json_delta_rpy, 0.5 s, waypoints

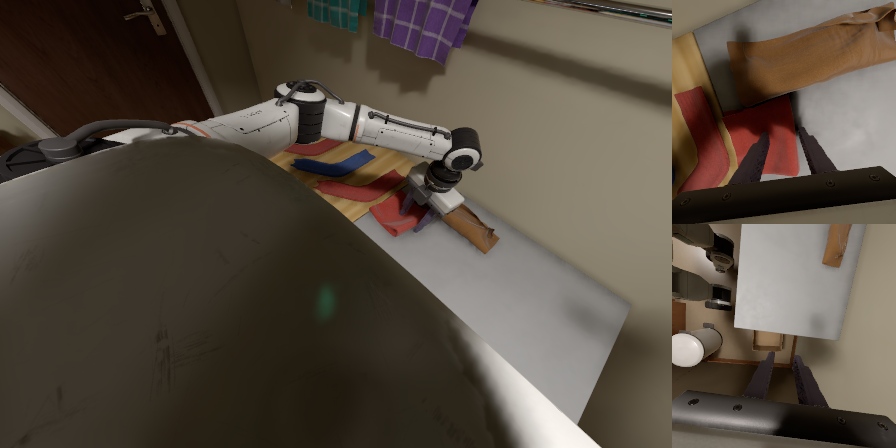R 452 -284 1032, 14 0 -99, 99 -1 14, 34. L 525 206 779, 2 12 -99, -15 -98 -12, 53. Base. Head 50 55. Camera 116 55 1297, 37 44 -82, 77 -64 0

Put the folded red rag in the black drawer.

{"right": {"position": {"x": 0.0, "y": 0.1, "z": 0.0}}, "left": {"position": {"x": 0.3, "y": 1.2, "z": -4.3}, "grip": 0.34}, "head": {"pan": -0.1, "tilt": 0.0}}
